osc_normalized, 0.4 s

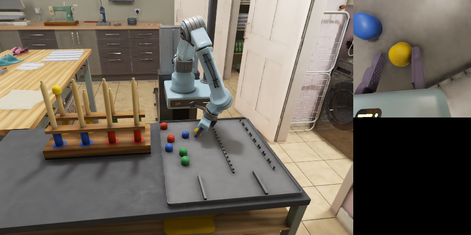R 539 9 883, -19 -40 -90, -90 43 0, 47. Base. Camera 1456 -221 1478, -86 11 -49, 12 99 1

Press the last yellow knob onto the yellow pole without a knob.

[0.000, 0.000, -0.003, 0.000, 0.000, 0.000, 0.85, 0.000, 0.000, 0.000]
